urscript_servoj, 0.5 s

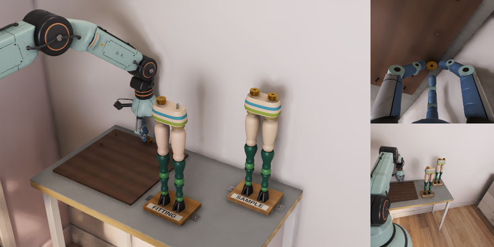R joints 4 66 55 2 48 -15, 660 -42 782, 7 1 -100, 98 18 7, 32, tips 0 -24 147, 20 12 146, -21 12 147. Torso joints 291. Camera -302 -1070 1620, 65 58 -50, 66 -75 -1
servoj([0.0669, 1.1435, 0.9683, 0.0325, 0.8410, -0.2687])
rq_move(198)
set_thumb([0.000, -0.024, 0.147])
set_index([0.020, 0.012, 0.146])
set_middle([-0.021, 0.012, 0.147])
set_torso([0.291])

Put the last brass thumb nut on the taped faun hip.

servoj([0.0666, 1.1781, 0.9522, 0.0302, 0.8204, -0.2578])
rq_move(197)
set_index([0.021, 0.011, 0.147])
set_middle([-0.021, 0.013, 0.147])
